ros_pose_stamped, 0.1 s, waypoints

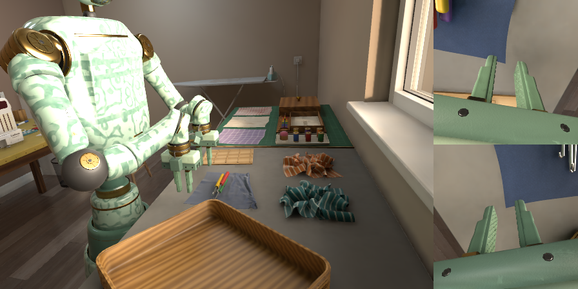R 326 -71 48, 0 0 -100, 100 -3 0, 24. L 328 135 48, 0 1 -100, -100 2 0, 23. Base. Camera 670 -792 454, -28 90 -33, 96 27 -8
right_pose: {position: {x: 0.3263, y: -0.0715, z: 0.0481}, orientation: {x: -0.717, y: -0.697, z: 0.001, w: 0.001}}
right_gripper: {position: 0.0237}
left_pose: {position: {x: 0.3283, y: 0.1347, z: 0.0482}, orientation: {x: -0.699, y: 0.716, z: 0.003, w: 0.000}}
left_gripper: {position: 0.0234}
base: {forward: 0.0000, left: 0.0000, turn_left: 0.000}

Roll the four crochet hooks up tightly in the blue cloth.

right_pose: {position: {x: 0.3265, y: -0.0715, z: 0.0418}, orientation: {x: -0.714, y: -0.700, z: 0.000, w: -0.002}}
right_gripper: {position: 0.0207}
left_pose: {position: {x: 0.3286, y: 0.1347, z: 0.0428}, orientation: {x: -0.702, y: 0.713, z: 0.002, w: -0.001}}
left_gripper: {position: 0.0204}
base: {forward: -0.0003, left: 0.0003, turn_left: 0.000}
